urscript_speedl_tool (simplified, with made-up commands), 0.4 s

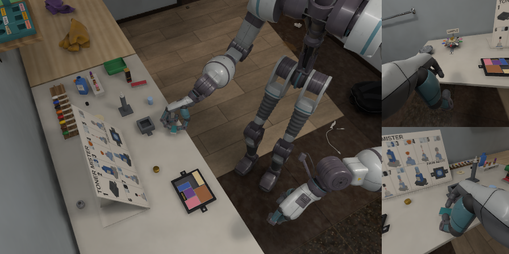R -68 1129 809, -12 80 -59, -98 -2 18, 10, tips 24 36 133, 26 78 135, 9 55 82. L 311 1040 395, -28 94 18, 59 2 81, 26, tips 24 -26 133, 25 -90 135, 9 -54 93. Base. Camera 1166, 1 81 59, 100 -1 0

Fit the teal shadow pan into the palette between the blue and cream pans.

right: speedl(in_tool([0.185, -0.094, 0.059, 0.22, 0.03, -0.46]), a=5)
right: rq_move(255)
right: set_thumb([0.000, 0.000, 0.000])
right: set_index([0.003, -0.001, 0.000])
right: set_middle([0.000, 0.000, 0.000])
left: speedl(in_tool([0.000, 0.000, 0.000, 0.00, 0.00, 0.00]), a=5)
left: rq_move(198)
left: set_thumb([0.000, 0.000, 0.000])
left: set_index([0.000, 0.000, 0.000])
left: set_middle([0.000, 0.000, 0.000])
set_base([0.000, 0.000, 0.000])
